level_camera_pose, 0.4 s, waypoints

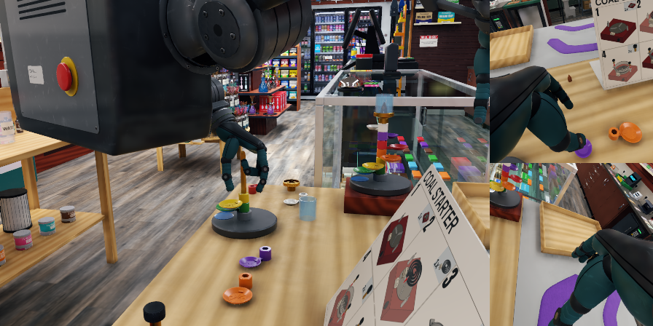R 371 97 658, 0 100 0, 70 0 71, 96, tips 15 -12 123, 21 106 124, 4 106 125, -13 107 122. L -6 264 846, -7 91 -41, -99 -1 15, 28, tips 15 -17 124, 15 -77 125, 7 -44 74, -10 -40 66. Base. Camera 437, -1 25 97, 100 2 0
R593524415500600500570500571096t500500500i500500500m500500500r500500500 L499566462493591459401499515028t500500500i500500500m500500500r500500500 B500500500

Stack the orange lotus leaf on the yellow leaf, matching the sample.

L499597441486591462406500533027i499501500m500500499
